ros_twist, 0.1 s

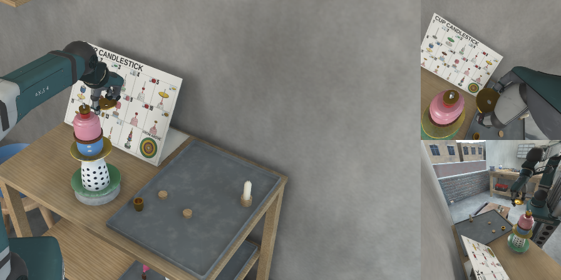R 262 439 342, -18 7 -98, 68 73 -7, 26, tips 15 18 124, 16 71 125, 6 45 62. Base. Camera 422 -650 1121, 8 76 -64, 100 -9 3

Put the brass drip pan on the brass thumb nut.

twist: {linear: {x: -0.165, y: 0.078, z: 0.006}, angular: {x: 0.04, y: 0.02, z: 0.36}}
gripper: {position: 0.011}
thumb: {thumb_x: 0.000, thumb_y: 0.000, thumb_z: 0.000}
index: {index_x: 0.000, index_y: 0.000, index_z: 0.000}
middle: {middle_x: 0.000, middle_y: 0.000, middle_z: 0.000}
cmd_vel: {linear: {x: 0.000, y: 0.000}, angular: {z: 0.00}}
